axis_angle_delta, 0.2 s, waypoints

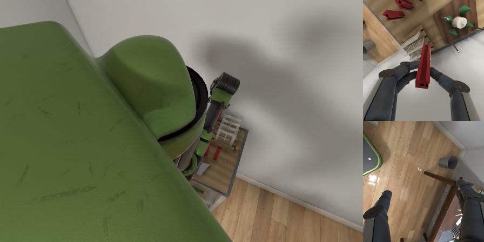R 340 -317 110, 40 -15 -90, 85 -31 43, 126, tips 0 -75 146, 12 74 147, -12 74 147. L 469 523 332, 29 -2 -96, -9 99 -5, 16, tips 0 16 145, 12 -16 147, -12 -16 147. Base. Head 68 55. Camera 60 68 998, 22 54 -82, 93 -38 0

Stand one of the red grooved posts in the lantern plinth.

right position: 0.0 0.1 0.0; rotation: 0.10 0.00 1.00 0.4; index: 0.0 0.0 0.0; middle: 0.0 0.0 0.0
left position: 0.4 6.3 1.0; rotation: 0.04 0.02 1.00 16.0; gripper: 0.2; thumb: 0.0 -1.1 -0.4; index: 0.0 0.9 -0.3; middle: 0.0 0.9 -0.3
base: 0.0 0.0 0.0
head: -0.3 0.0
